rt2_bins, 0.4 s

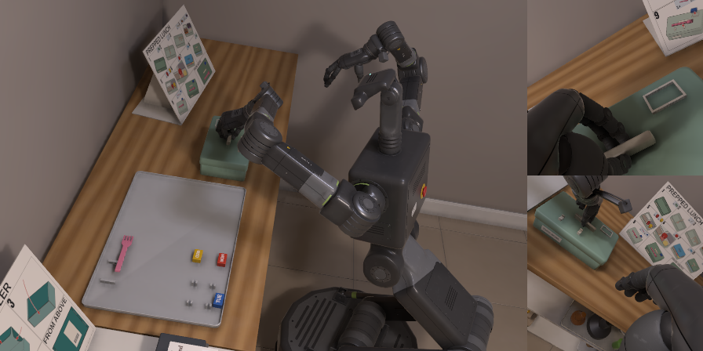R 308 -274 283, 0 -1 -100, 94 34 0, 96, tips 15 -12 123, 21 106 124, 4 106 125, -13 107 122, -28 104 102. L 598 -46 92, 9 -14 -99, -93 -36 -4, 7, tips 16 -36 124, 25 -57 126, 7 -58 124, -10 -43 56, -22 -42 51. Base. Camera -129 1528 1321, 27 -73 -62, -89 -44 12

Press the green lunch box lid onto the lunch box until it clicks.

0 129 128 128 128 127 128 0 128 128 128 128 128 128 128 128 128 128 128 128 128 128 128 129 128 139 128 128 128 255 126 129 128 128 128 128 128 128 129 128 128 128 128 128 128 128 128 128
